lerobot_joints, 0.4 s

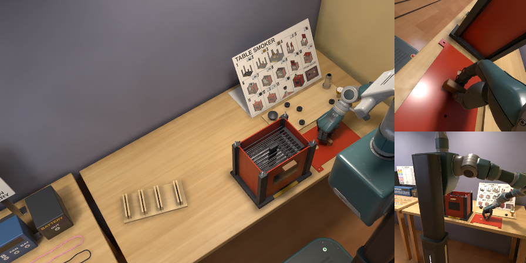R joints 43 68 -79 98 110 -46 -83, 384 -232 25, 0 1 -100, 0 100 1, 10, tips 16 36 124, 25 61 125, 10 61 125, -10 40 58, -21 38 54. Torso joints 788. Base. Camera -213 666 1477, 53 -26 -81, -54 -84 -9
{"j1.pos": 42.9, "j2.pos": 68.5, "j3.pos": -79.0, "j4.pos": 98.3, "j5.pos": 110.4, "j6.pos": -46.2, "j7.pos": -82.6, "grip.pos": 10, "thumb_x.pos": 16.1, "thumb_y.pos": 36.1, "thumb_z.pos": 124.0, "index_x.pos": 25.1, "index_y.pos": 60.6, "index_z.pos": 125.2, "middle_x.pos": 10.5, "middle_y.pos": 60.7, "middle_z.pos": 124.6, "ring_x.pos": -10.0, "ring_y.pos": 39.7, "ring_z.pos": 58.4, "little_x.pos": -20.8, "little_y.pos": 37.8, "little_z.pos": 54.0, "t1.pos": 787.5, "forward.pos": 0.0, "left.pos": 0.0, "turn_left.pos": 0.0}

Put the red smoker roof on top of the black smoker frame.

{"j1.pos": 48.2, "j2.pos": 71.6, "j3.pos": -81.6, "j4.pos": 102.6, "j5.pos": 111.1, "j6.pos": -47.5, "j7.pos": -79.8, "grip.pos": 0, "thumb_x.pos": 20.2, "thumb_y.pos": 73.7, "thumb_z.pos": 102.8, "index_x.pos": 20.5, "index_y.pos": 41.1, "index_z.pos": 116.3, "middle_x.pos": 5.4, "middle_y.pos": 42.1, "middle_z.pos": 115.0, "ring_x.pos": -10.3, "ring_y.pos": 39.9, "ring_z.pos": 57.9, "little_x.pos": -20.1, "little_y.pos": 37.7, "little_z.pos": 54.2, "t1.pos": 785.7, "forward.pos": 0.1, "left.pos": -0.1, "turn_left.pos": 0.0}
